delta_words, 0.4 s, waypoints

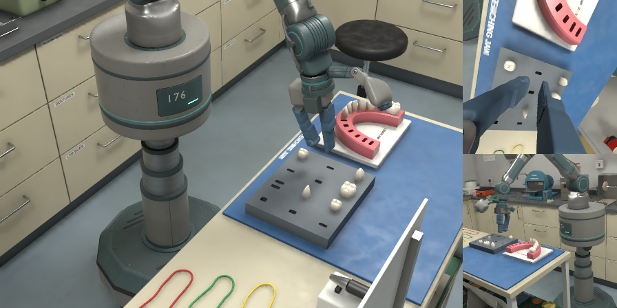R 207 776 1041, 21 97 -12, 84 -24 -49, 20. Base. Camera 1767, 0 61 79, 100 0 0

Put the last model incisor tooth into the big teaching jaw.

R left 47 down 25 near 106 cw 4 tipleft 1 B500500500
